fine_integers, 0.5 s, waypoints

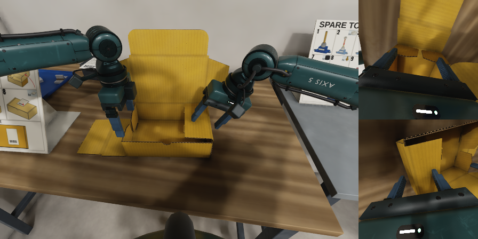R 484 -79 77, 13 42 -90, -4 91 42, 68. L 487 155 82, 0 -1 -100, 100 -3 0, 103. Base. Head 0 42. Camera 110 -1 416, 75 0 -67, 0 -100 0
48434,-7948,7694,-87,29321,6433,6794,48685,15488,8206,22513,21787,-192,10286,0,0,0,5,7327

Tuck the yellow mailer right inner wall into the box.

48941,-8196,5181,30,27852,2046,3991,48640,15639,6415,22584,21882,-88,10355,0,1,0,7,7326
